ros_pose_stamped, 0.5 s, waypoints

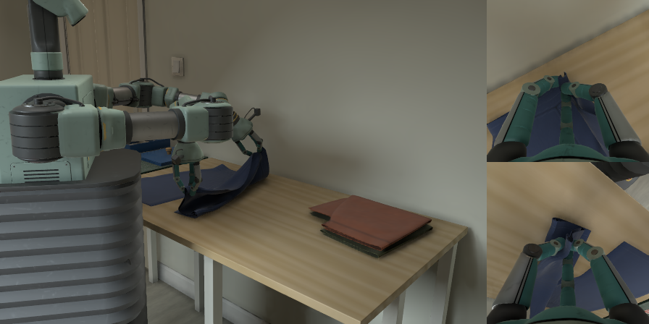R 354 183 80, 2 -4 -100, -57 82 -5, 0, tips 0 -12 148, 4 3 148, -5 3 149. L 642 465 123, 68 6 -73, 44 -83 34, 10, tips 0 -4 138, 13 -12 149, -13 -11 149. Base. Camera 245 -1090 519, 20 94 -27, 98 -21 1
right_pose: {position: {x: 0.3535, y: 0.1833, z: 0.0797}, orientation: {x: -0.298, y: 0.954, z: -0.022, w: 0.006}}
right_gripper: {position: 0.0000}
right_thumb: {thumb_x: 0.0000, thumb_y: -0.0124, thumb_z: 0.1480}
right_index: {index_x: 0.0045, index_y: 0.0029, index_z: 0.1479}
right_middle: {middle_x: -0.0053, middle_y: 0.0029, middle_z: 0.1486}
left_pose: {position: {x: 0.6418, y: 0.4651, z: 0.1228}, orientation: {x: 0.886, y: 0.283, z: 0.358, w: 0.079}}
left_gripper: {position: 0.0096}
left_thumb: {thumb_x: 0.0000, thumb_y: -0.0038, thumb_z: 0.1384}
left_index: {index_x: 0.0125, index_y: -0.0119, index_z: 0.1487}
left_middle: {middle_x: -0.0131, middle_y: -0.0114, middle_z: 0.1486}
base: {forward: 0.0000, left: 0.0000, turn_left: 0.000}

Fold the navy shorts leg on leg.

right_pose: {position: {x: 0.3408, y: 0.1887, z: 0.1294}, orientation: {x: -0.300, y: 0.954, z: -0.015, w: 0.001}}
right_gripper: {position: 0.0480}
right_thumb: {thumb_x: 0.0000, thumb_y: 0.0202, thumb_z: 0.1254}
right_index: {index_x: -0.0321, index_y: -0.0186, index_z: 0.1103}
right_middle: {middle_x: 0.0334, middle_y: -0.0195, middle_z: 0.1099}
left_pose: {position: {x: 0.6393, y: 0.4697, z: 0.1276}, orientation: {x: 0.881, y: 0.281, z: 0.369, w: 0.090}}
left_gripper: {position: 0.0000}
left_thumb: {thumb_x: 0.0000, thumb_y: -0.0069, thumb_z: 0.1366}
left_index: {index_x: 0.0097, index_y: -0.0061, index_z: 0.1469}
left_middle: {middle_x: -0.0097, middle_y: -0.0060, middle_z: 0.1469}
